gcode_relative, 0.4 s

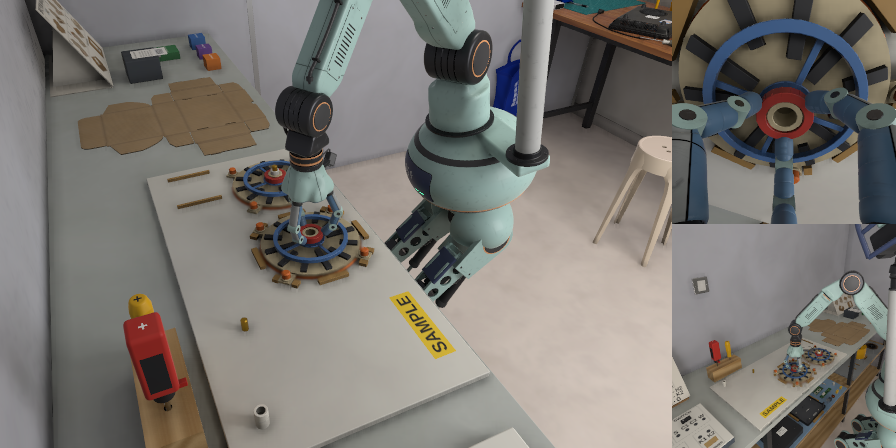R 396 248 50, 0 0 -100, -25 97 0, 42, tips 0 -30 146, 26 14 146, -25 14 146. Base. Camera 603 1040 678, -25 -76 -60, -95 32 0

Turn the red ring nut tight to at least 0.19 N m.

G91 G1 X-0.7 Y-0.2 Z-0.4 A-0.2 B0.0 C-51.2 S26.7
